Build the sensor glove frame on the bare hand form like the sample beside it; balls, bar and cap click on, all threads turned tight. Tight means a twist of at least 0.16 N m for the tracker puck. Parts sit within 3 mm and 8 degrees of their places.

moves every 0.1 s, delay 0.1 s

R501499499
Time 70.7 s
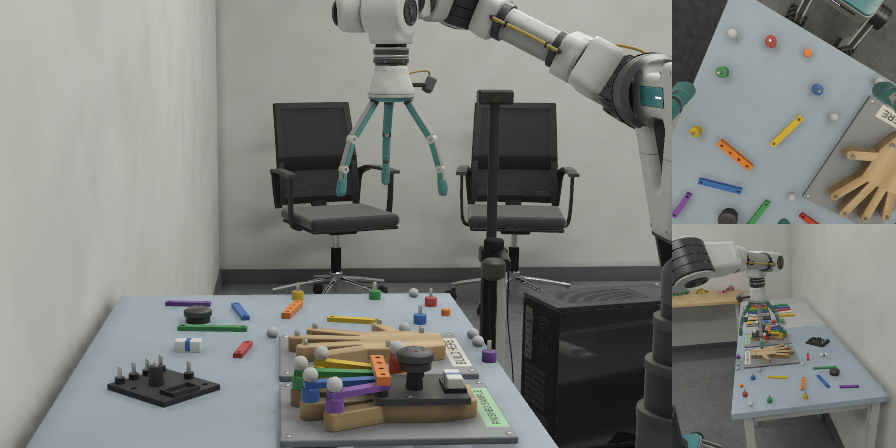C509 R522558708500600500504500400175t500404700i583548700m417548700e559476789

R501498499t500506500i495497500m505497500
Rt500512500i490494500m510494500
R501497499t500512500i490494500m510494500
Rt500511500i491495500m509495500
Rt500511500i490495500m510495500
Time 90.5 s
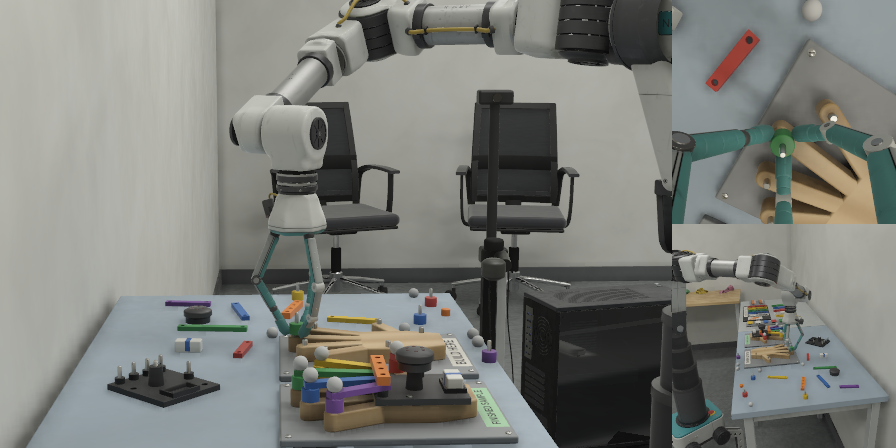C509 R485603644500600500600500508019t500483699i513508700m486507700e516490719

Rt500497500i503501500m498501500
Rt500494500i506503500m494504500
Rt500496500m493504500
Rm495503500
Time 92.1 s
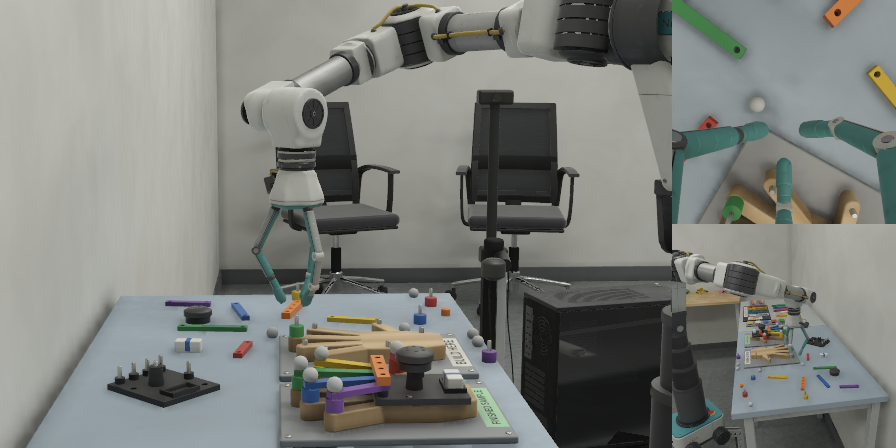C509 R484598679500600499600500508033t500477699i520511700m480512700e538495744

R499499570501500500500e541511527
R499499570e540511524
R499499570e537511520
R499498570e534507517
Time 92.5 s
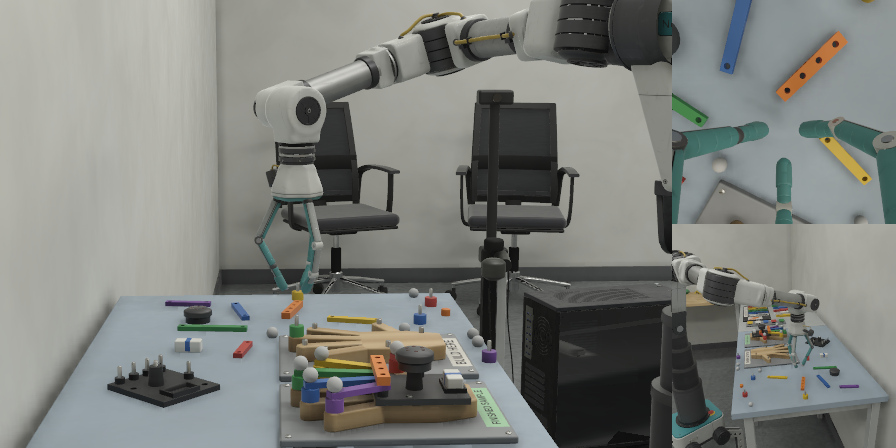C509 R483598702500600500600500508033t500477699i520511700m480512700e552498753

R500498570e531507514
R499499569e526505511
R499501566e521506508
R499503560
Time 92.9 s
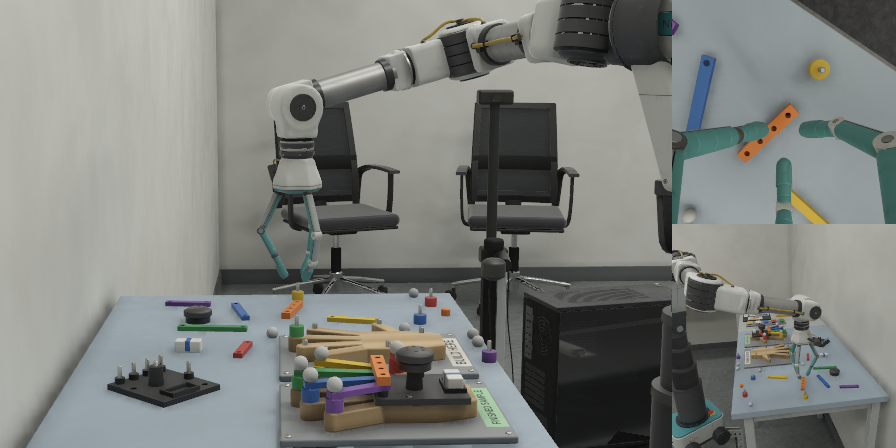C509 R482598723500600500600500508033t500477699i520511700m480512700e561500757

R500507546
R500509531
R501507515
R501503506
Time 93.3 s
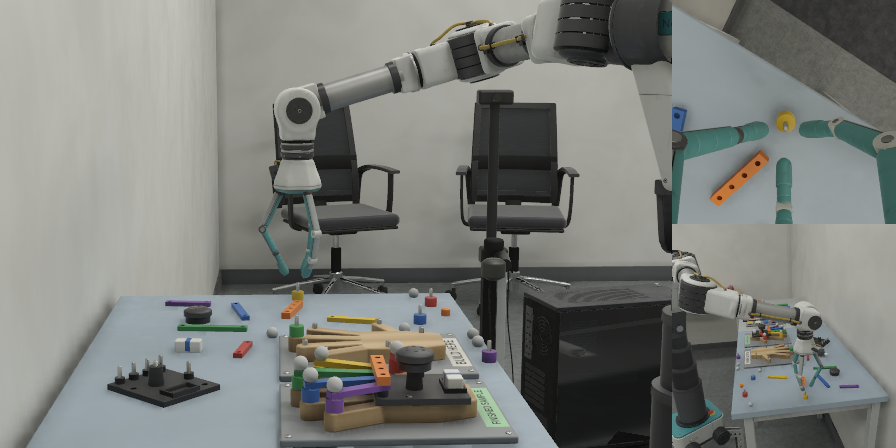C509 R481600738500600500600500508033t500477699i520511700m480512700e565501758

hold
hold
R501499499
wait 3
R500499498
hold
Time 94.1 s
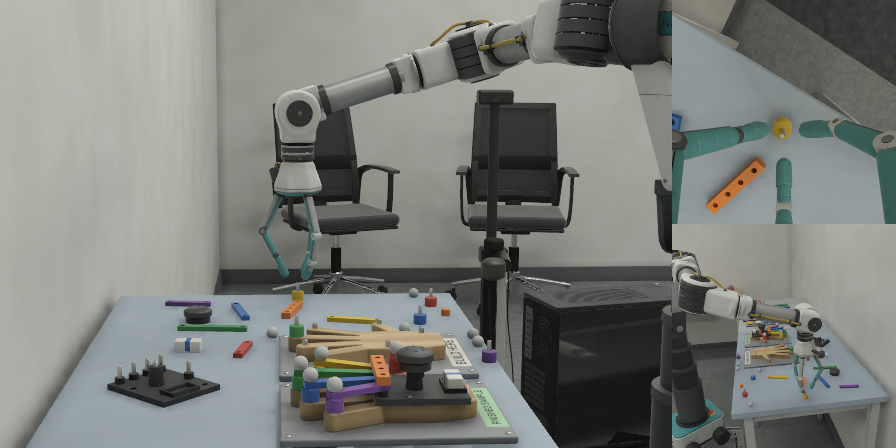C509 R481601739500600500600500508033t500477699i520511700m480512700e565501759

hold
R501498498
hold
hold
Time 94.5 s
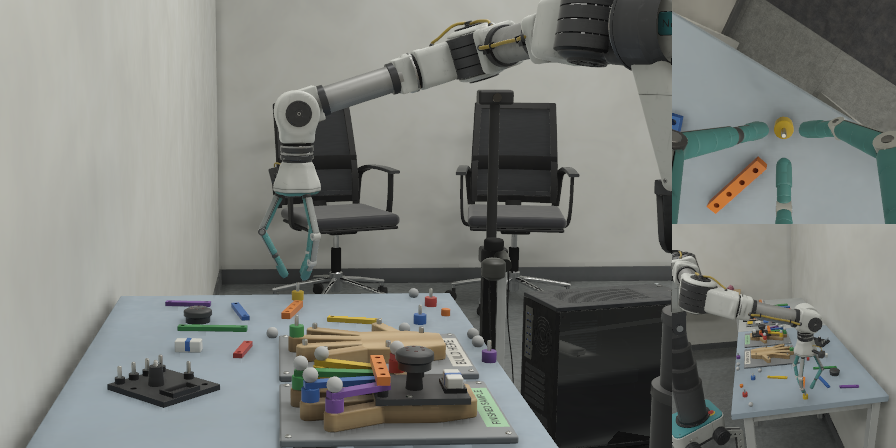C509 R481601739500600500600500508033t500477699i520511700m480512700e565501758

hold
R502505499
R502512499
R502518499
R501519499e491505496
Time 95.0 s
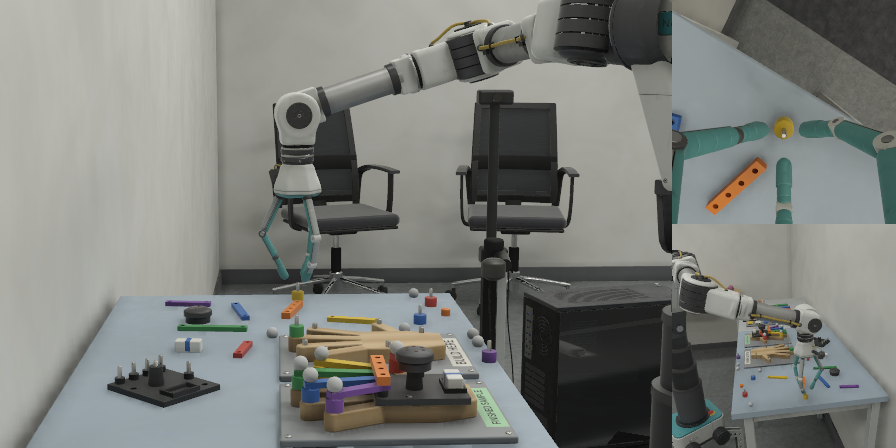C509 R481604739500600500600500508033t500477699i520511700m480512700e564501758

R501518499e492507496
R501516499e492506496
R501510499
hold
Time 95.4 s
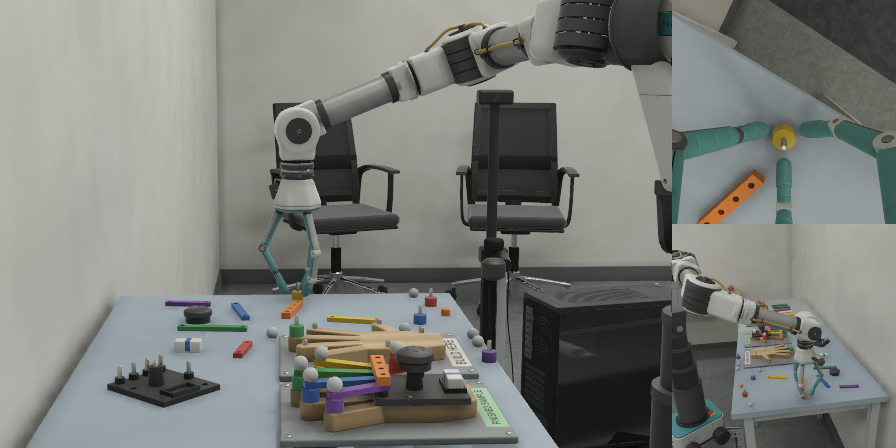C509 R481609739500600500600500508033t500477699i520511700m480512700e563502757

hold
R501499499t500502500i497498500m503498500
Rt500505500i495497500m505497500
Ri495497500
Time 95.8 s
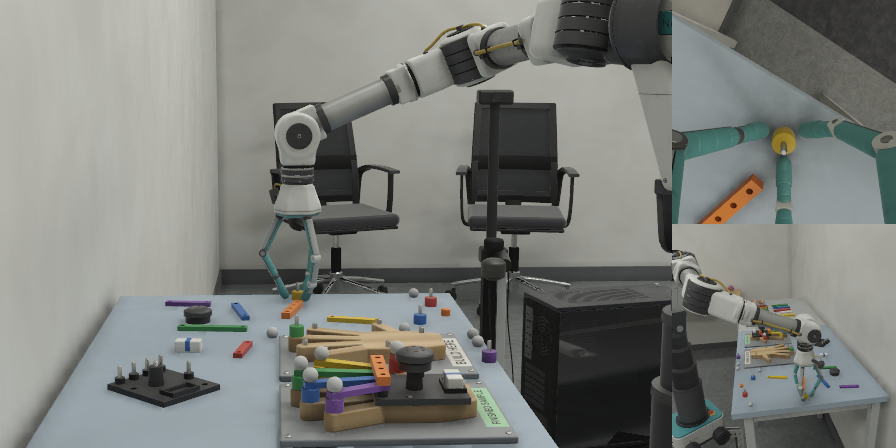C509 R481611739500600500600500508030t500478699i518510700m481511700e562502757

Rt500505500i496498500m504498500
Rt500503499i496498498m504498498
Rt500505498i492496497m508496497
Rt500505499m507496498
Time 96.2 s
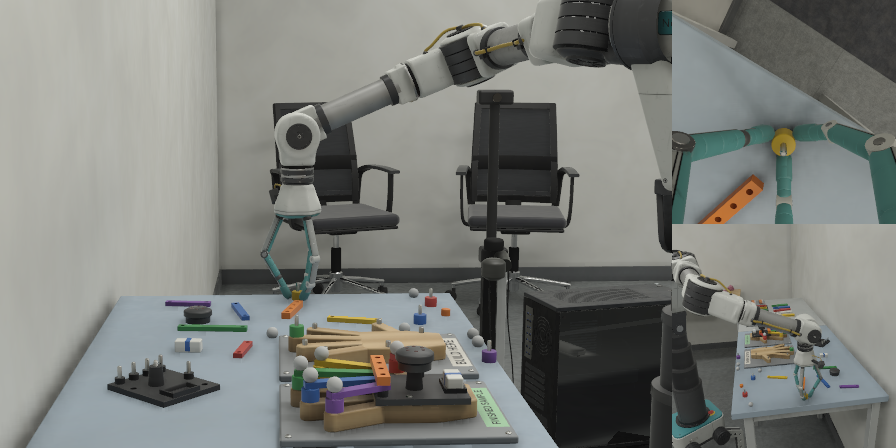C509 R481611739500600500600500508019t500483699i514508699m486508699e562502757

Rt500505499
hold
Ri494496498
hold
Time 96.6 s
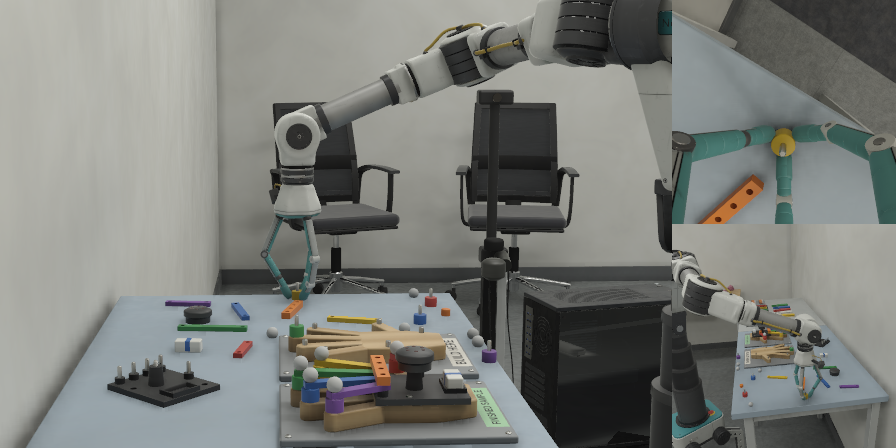C509 R481611739500600500600500508018t500484699i513508699m487508699e562502757

hold
R501490499
R501481498
R502469491
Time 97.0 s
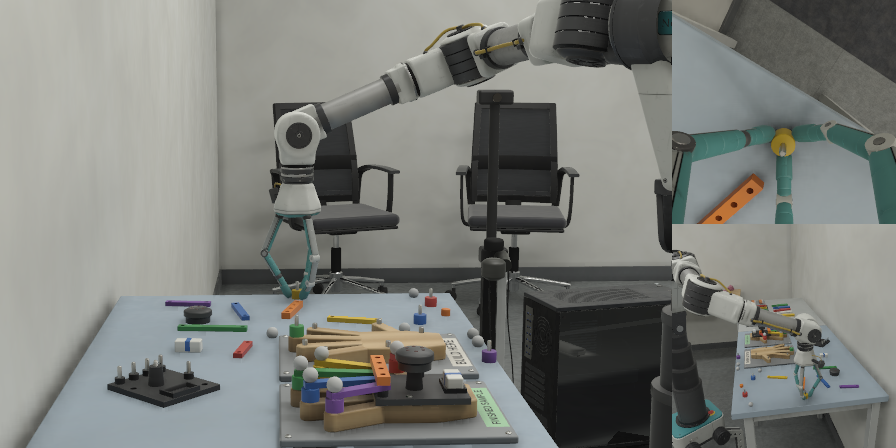C509 R481610739500600500600500508018t500484699i513507699m487508699e562502757

R504461482
R505460466e502498501
R507464452
R508474441
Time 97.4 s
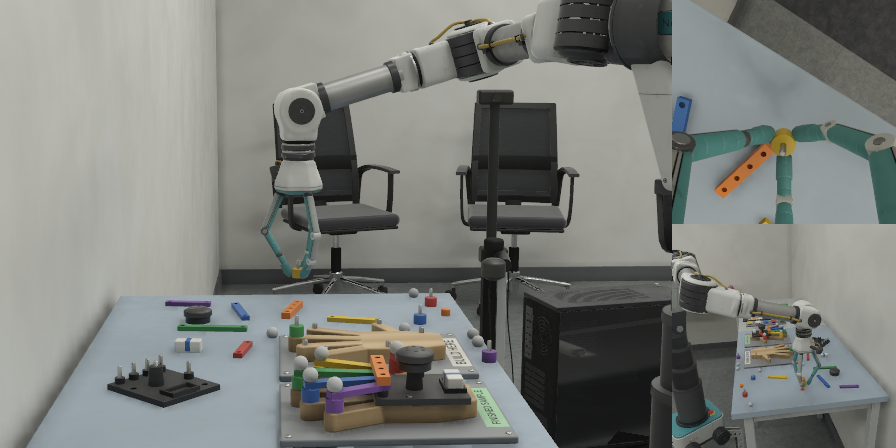C509 R482598732500600500600500508018t500484699i513507699m487508699e565500758

R509483436
R509490433e475496490
R509495432e472498488
R509497432
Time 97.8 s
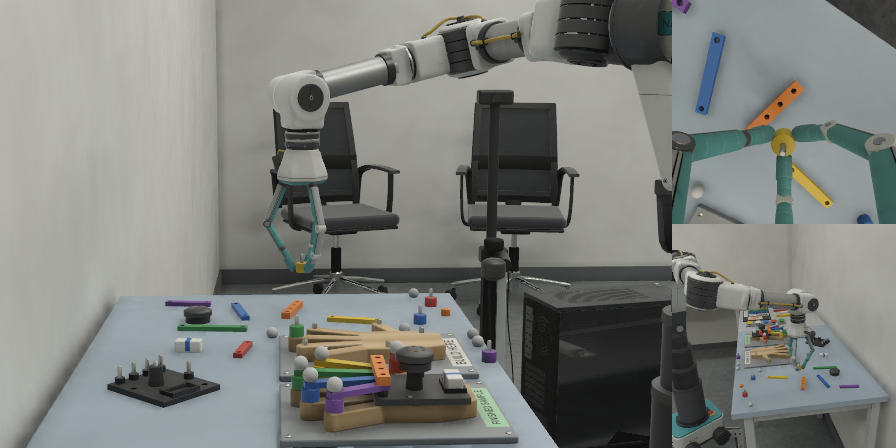C509 R485593711500600501600500508018t500484699i513507699m487508699e560499757

R509499432m505495498
R509498432
R509499432
R509499432
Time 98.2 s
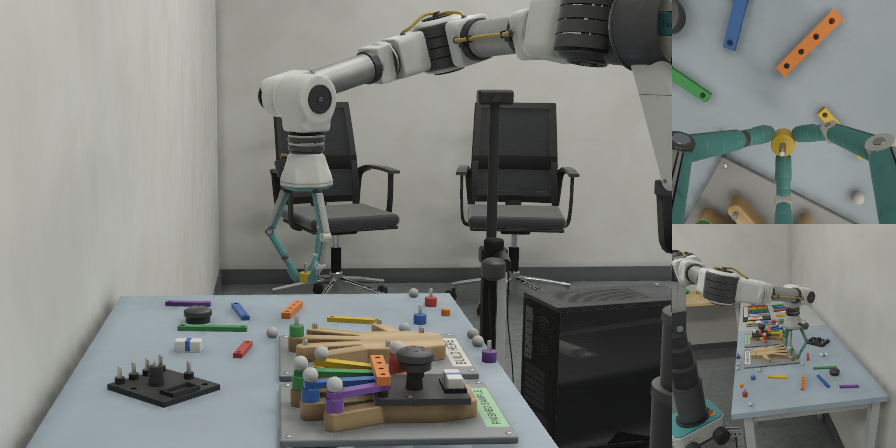C509 R487593688500600501600500508018t500484699i513507699m486507699e549497751

R509500433
R510501436
R509501442
R507502454
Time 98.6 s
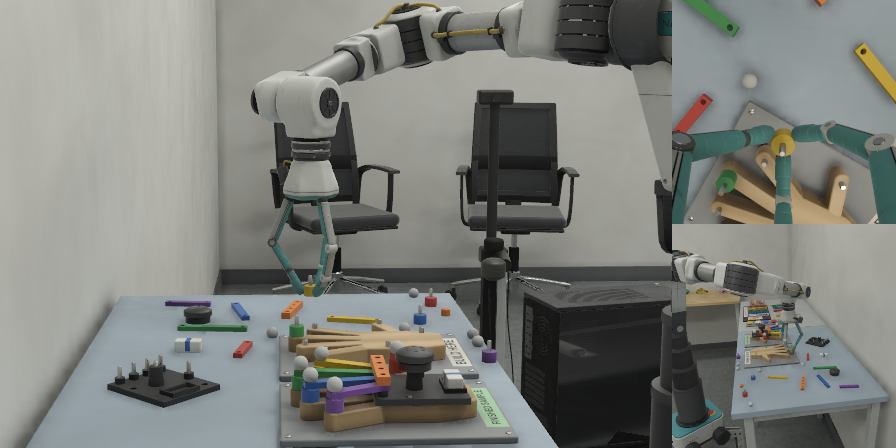C509 R490593666500600501600500508018t500484699i513507699m486507699e534494741

R506504468
R504503483
hold
Ri495497499m506497498
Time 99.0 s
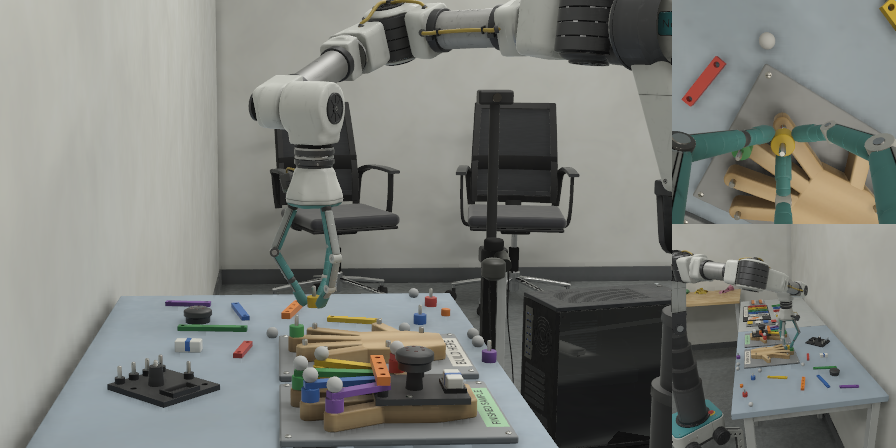C509 R492595655500600500600500508018t500484699i513507699m486507699e526492732

hold
R501499500
hold
hold
hold
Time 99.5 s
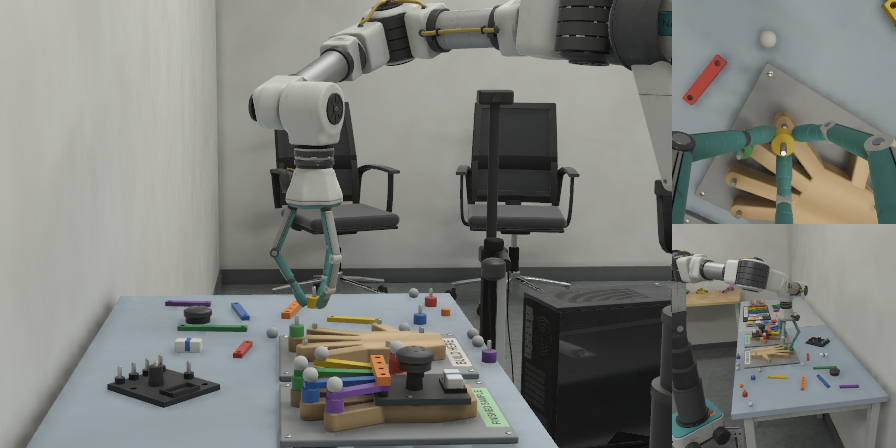C509 R491595655500600500600500508018t500484699i513507699m487508699e525492732

R502499500
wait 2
R502504501
R502510501
R502514501
R502515500
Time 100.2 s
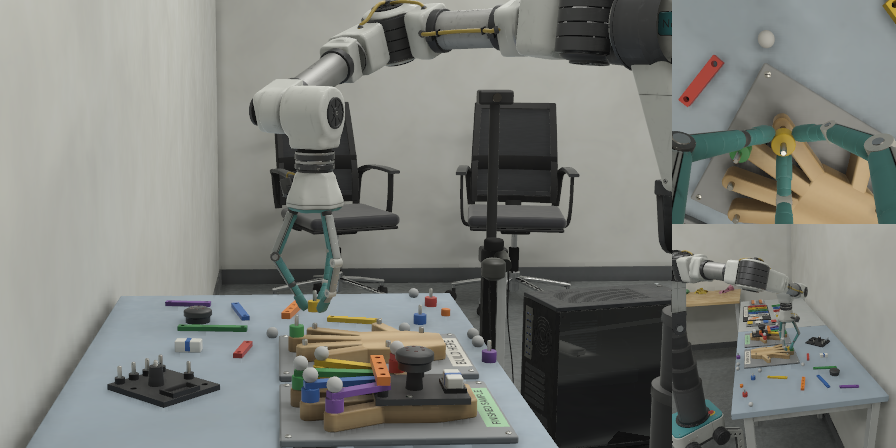C509 R492598656500600500600500508018t500484699i513507699m487508699e525493732

R501512500
R501509500e496498497
R501505500
hold
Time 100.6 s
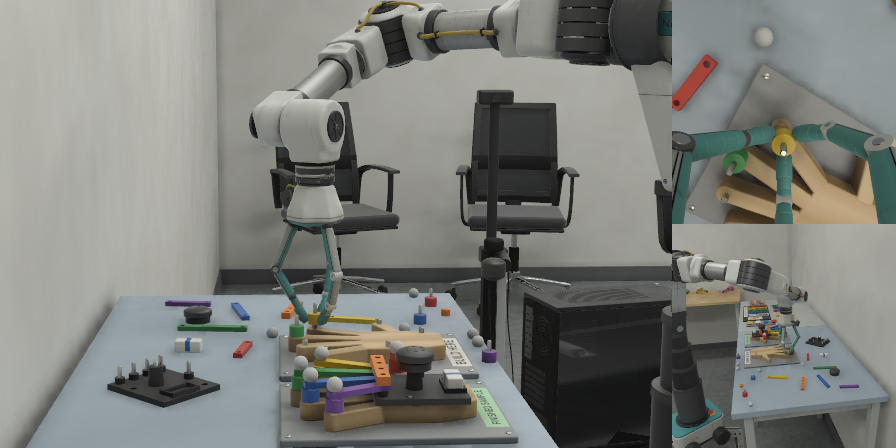C509 R492601656500600500600500508018t500484699i513507699m487508699e524493731

hold
hold
hold
R502501499
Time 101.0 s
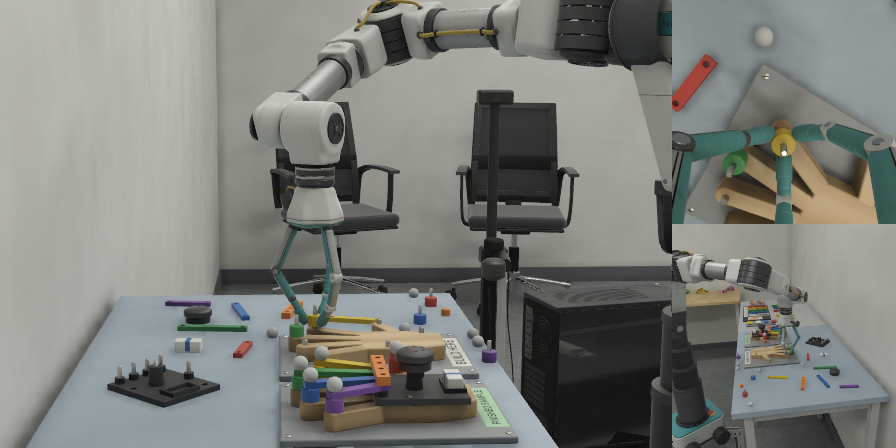C509 R492602656500600500600500508018t500484699i513507699m487508699e524492730

R502504500t500504499i496497499m504497499
Rt500501500i499499500m501499500
R501502500t500499500i500501500m499500500
Rt500499500i501501500m499501500
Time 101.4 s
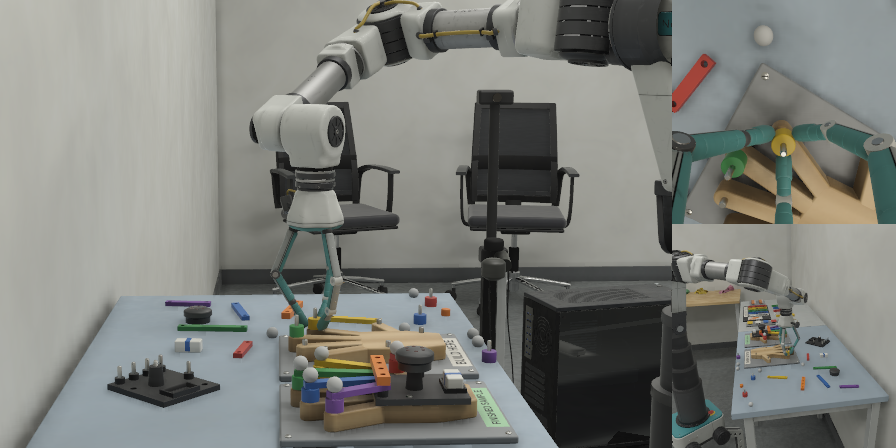C509 R492603656500600500600500508020t500483699i514508700m486508699e524493730

Rt500498500i502501500m499501500
Rt500497500i503501500m498502500
Rt500495500i506503500m494503500
Rm493504500
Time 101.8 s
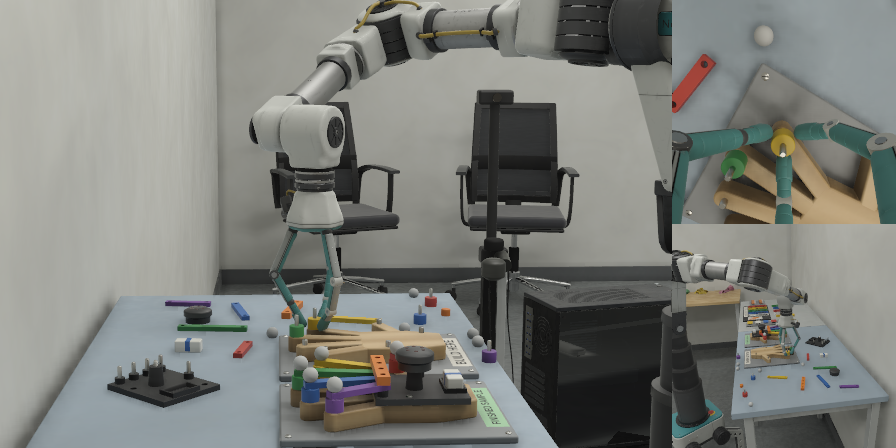C509 R492603656500600500600500508026t500480699i517510700m484509699e523493730

Rm494504500
Rt500499500m496503500
R502497500m497502501
R501490499
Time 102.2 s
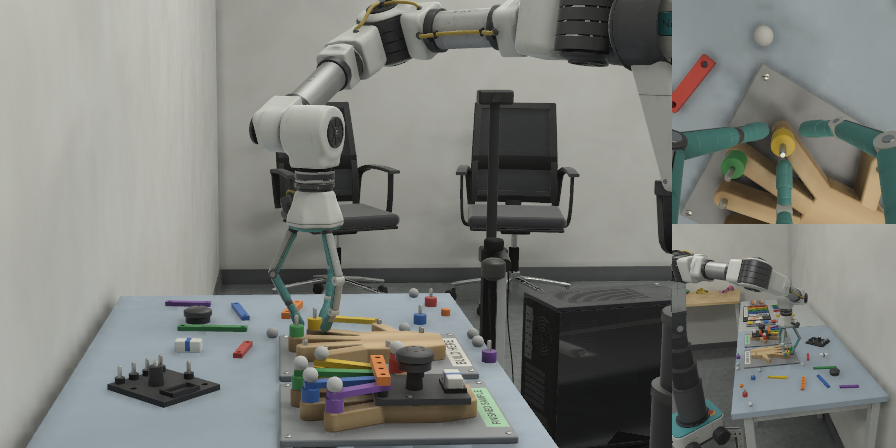C509 R492603656500600500600500508035t500477699i520511700m478513699e523493730

R499482497500499500500t500497501i502502500m497501501
R489475487500494500500t500497500m499500500
R478474476500488500500m501499500
R466479465500481500500
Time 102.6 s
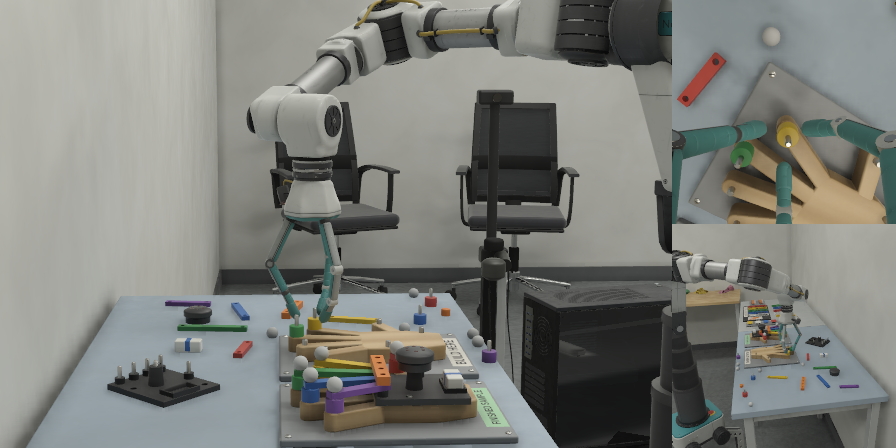C509 R490598654500600500599500511040t500474700i522513700m476514700e524492730

R459486459500478500500
R456493457500476501500
R456496456500476501500e472496450
R456498455500475501500e474497447
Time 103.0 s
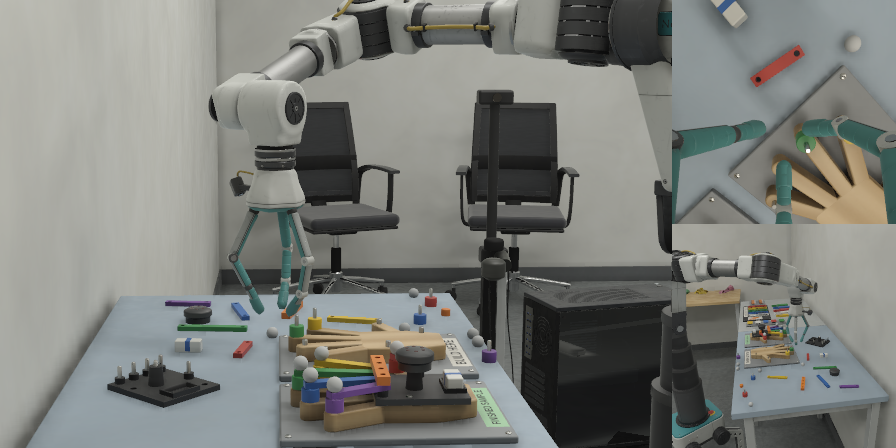C509 R476594640501600500593499536039t500474699i522513700m477513700e515490717

R456498455500475501500
R456498455500475501500
R456499456499476501500
R456499456499476501500
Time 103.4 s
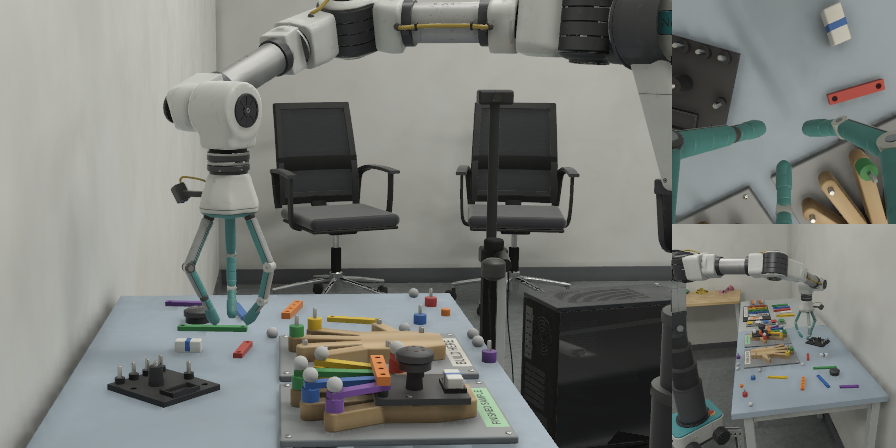C509 R461594625501600501579499561039t500474699i522513700m477513700e506489698

R456500456499476501500
R458503458500477501500
R462508461500479501500
R473513471500484501500
